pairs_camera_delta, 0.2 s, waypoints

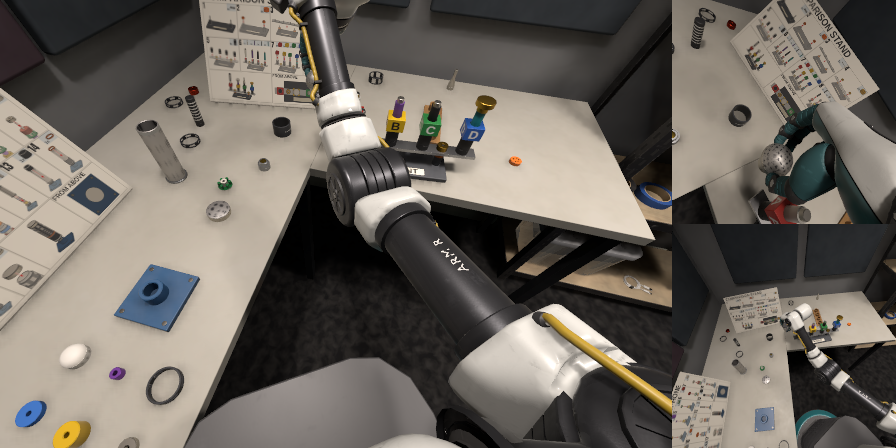R -45 -324 612, -3 57 82, -41 -75 51, 32, tips 15 21 124, 24 69 125, 6 68 125, -10 42 56, -22 41 51. Base. Head -18 48. Camera 542, 3 -58 -81

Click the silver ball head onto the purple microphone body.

position x=+107 y=-8 z=-21 rotation rx=-0.7 ry=+4.0 rz=+5.8 grip=-14 thumb thumb_x=+1 thumb_y=+20 thumb_z=-5 index index_x=-1 index_y=-10 index_z=-2 middle middle_x=+0 middle_y=-10 middle_z=-3 ring ring_x=+0 ring_y=+1 ring_z=+0 little little_x=+1 little_y=-1 little_z=+1 | base forward=+0 left=+0 turn_left=-0.1 | head pan=+0.7 tilt=-0.1
